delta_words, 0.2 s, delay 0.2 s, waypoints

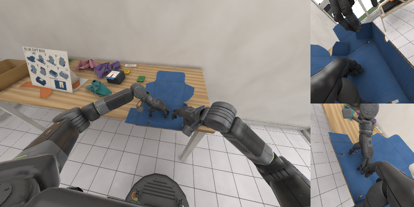R 119 450 266, -3 100 2, -49 -3 87, 81, tips 15 -1 125, 23 95 126, 6 94 125, -10 41 66, -22 39 60. L 15 542 384, 1 100 0, -100 1 4, 79, tips 14 1 125, 21 -92 126, 4 -93 125, -12 -95 122, -27 -94 107. Base. Head 10 45. Camera 1359, -1 74 67, 100 1 0

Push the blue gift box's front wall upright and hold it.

R left 10 down 50 away 10 tipnear 3 cw 4 tipright 3 open 7t500496500i500504500m500504500r500499500l500500500 L left 3 down 16 near 2 tipleft 1 close 2t501498500i500499500m499499501r500500500l500498499 B500500500 E499500
